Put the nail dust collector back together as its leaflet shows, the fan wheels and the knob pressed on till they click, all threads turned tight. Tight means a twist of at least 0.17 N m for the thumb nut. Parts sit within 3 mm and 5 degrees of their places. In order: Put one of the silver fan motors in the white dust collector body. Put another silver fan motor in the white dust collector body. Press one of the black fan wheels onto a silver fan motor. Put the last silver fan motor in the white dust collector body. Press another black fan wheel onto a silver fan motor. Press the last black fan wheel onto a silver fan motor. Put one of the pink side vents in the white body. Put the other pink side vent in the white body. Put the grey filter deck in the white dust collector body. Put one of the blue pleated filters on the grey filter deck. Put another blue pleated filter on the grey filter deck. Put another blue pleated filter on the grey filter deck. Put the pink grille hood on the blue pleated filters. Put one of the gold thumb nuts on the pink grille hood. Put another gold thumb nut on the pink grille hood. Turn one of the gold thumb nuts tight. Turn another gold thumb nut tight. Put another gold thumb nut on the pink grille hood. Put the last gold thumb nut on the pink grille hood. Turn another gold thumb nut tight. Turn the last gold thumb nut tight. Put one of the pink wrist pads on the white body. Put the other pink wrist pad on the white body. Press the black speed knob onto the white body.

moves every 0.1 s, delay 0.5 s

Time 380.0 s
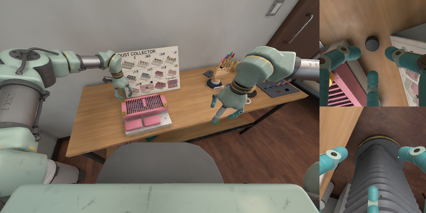C553 R569600317500600500527500404080t500452647i541524647m458525647e631534285 L443629372500600500457500590040t500528647i524486647m476486647e408545315 E500552

L499511499t500489500i491505500m505503500
L500506499i495503500
Lt500495500i495503500m505503500
Li498501499m502501499
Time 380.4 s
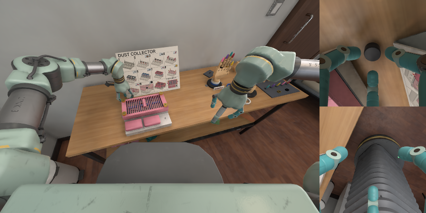C553 R569600317500600500527500404080t500452647i541524647m458525647e631534285 L443638372500600500457500590040t500528647i524486647m476486647e410551316 E500552

Lt500495497i491505496m508505496
Lt500489495i485508493m513508493
Lt500487494i483510491m516509492
Lm516509492
